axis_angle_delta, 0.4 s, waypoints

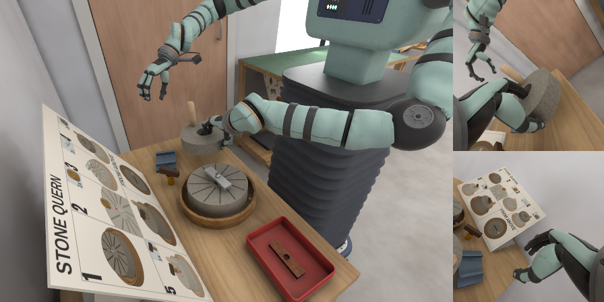R 529 -247 991, 28 13 -95, 86 41 31, 40, tips 13 13 104, 18 66 105, 4 65 105. L 408 -93 883, 7 -26 -96, -24 93 -27, 48, tips 13 -11 104, 17 -71 106, 4 -73 106. Base. Camera 681 425 1262, -42 -70 -58, -86 51 1

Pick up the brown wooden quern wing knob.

right position: -0.1 0.0 0.0; gripper: 3.9; thumb: 0.0 0.0 0.0; index: 0.0 0.0 0.0; middle: 0.0 0.0 0.0
left position: -0.1 0.0 5.6; rotation: -0.99 -0.12 -0.11 1.3; gripper: 3.3; thumb: 0.3 -3.5 -1.1; index: 0.0 2.2 -0.3; middle: 0.0 1.1 -0.2
base: 0.0 0.0 0.0
